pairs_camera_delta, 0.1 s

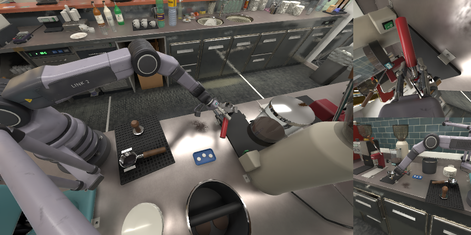R 238 2 579, 72 68 13, -36 21 91, 24. Camera 557, 0 -59 -81

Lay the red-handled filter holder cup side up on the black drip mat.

position x=-51 y=+6 z=-8 rotation rx=+0.3 ry=+5.5 rz=+7.5 grip=-24
